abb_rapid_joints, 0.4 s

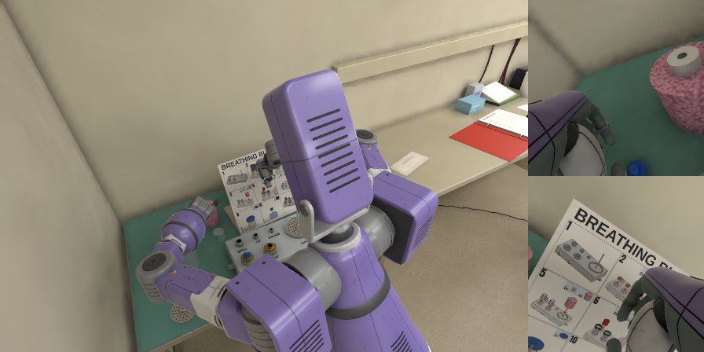R joints 109 49 -82 116 55 -94 84, 518 -179 212, -1 0 -100, 94 -34 -1, 13, tips 17 27 107, 17 67 107, 7 44 74, -10 40 66. L joints 96 26 -90 78 41 -72 82, 628 114 51, 0 0 -100, -94 -34 1, 14, tips 17 -27 106, 17 -67 108, 6 -44 74, -10 -40 66. Torso joints 470. Base. Camera -171 349 910, 63 -48 -61, -64 -76 -7
T_ROB_R: MoveAbsJ [108.8,49.0,-81.5,116.1,54.8,-93.9,83.6], vmax, fine, tool0;
T_ROB_R: g_MoveTo 13.0;
T_ROB_R: Set_thumb [17.5,27.1,106.5];
T_ROB_R: Set_index [17.5,66.5,107.4];
T_ROB_R: Set_middle [6.6,43.7,73.8];
T_ROB_R: Set_ring [-9.8,40.1,65.7];
T_ROB_L: MoveAbsJ [96.0,25.9,-90.4,78.2,41.0,-72.2,82.3], vmax, fine, tool0;
T_ROB_L: g_MoveTo 13.6;
T_ROB_L: Set_thumb [17.2,-26.8,106.2];
T_ROB_L: Set_index [17.4,-67.1,107.6];
T_ROB_L: Set_middle [6.2,-43.7,74.2];
T_ROB_L: Set_ring [-10.1,-40.3,66.1];
Set_torso [470.2];
Set_base [0.0,0.0,0.0];

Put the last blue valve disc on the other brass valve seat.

T_ROB_R: MoveAbsJ [108.8,49.0,-81.6,116.2,54.8,-93.9,83.7], vmax, fine, tool0;
T_ROB_R: g_MoveTo 12.7;
T_ROB_R: Set_thumb [17.4,26.4,107.1];
T_ROB_R: Set_index [17.5,66.5,107.3];
T_ROB_R: Set_middle [6.6,43.7,74.0];
T_ROB_R: Set_ring [-9.9,40.4,65.1];
T_ROB_L: MoveAbsJ [93.4,25.3,-91.0,77.1,38.4,-70.6,84.0], vmax, fine, tool0;
T_ROB_L: g_MoveTo 13.5;
T_ROB_L: Set_thumb [17.2,-26.3,106.3];
T_ROB_L: Set_index [17.3,-67.1,107.6];
T_ROB_L: Set_middle [5.9,-43.7,74.5];
T_ROB_L: Set_ring [-10.1,-40.6,66.3];
